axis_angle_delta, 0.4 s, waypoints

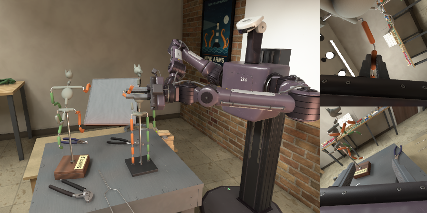R 604 -231 1018, 95 -19 -26, -28 -88 -39, 80. L 739 72 1105, 93 -37 2, 23 54 -81, 11. Base. Camera 1003 791 1281, -45 -85 -28, -88 47 0

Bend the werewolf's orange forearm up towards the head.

right position: 0.0 0.0 0.0
left position: -0.1 -1.0 2.1; rotation: 0.99 -0.10 0.02 23.7; gripper: 0.0
base: 0.0 0.0 0.0
